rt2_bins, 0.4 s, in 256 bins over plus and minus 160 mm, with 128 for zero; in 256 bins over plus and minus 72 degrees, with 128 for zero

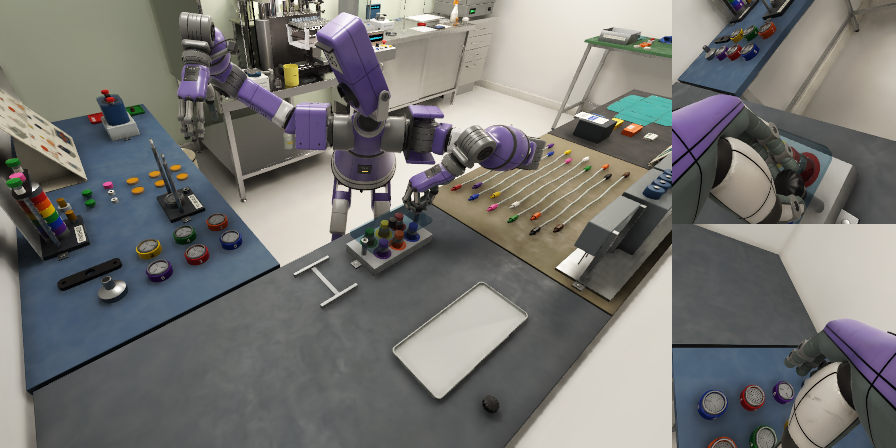R 402 -417 307, 0 0 -100, 100 0 0, 96, tips 15 -12 123, 21 106 124, 4 106 125, -13 107 122. L 420 146 100, 0 0 -100, -14 99 0, 19, tips 15 -30 124, 24 -64 125, 6 -64 125, -10 -43 56. Base. Camera 1198 -40 672, -77 -4 -64, -7 100 1

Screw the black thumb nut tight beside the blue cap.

0 128 128 128 128 128 128 0 128 128 128 128 128 128 128 128 128 128 128 128 128 128 128 128 128 47 243 128 128 128 128 128 128 128 128 128 128 128 128 128 128 128
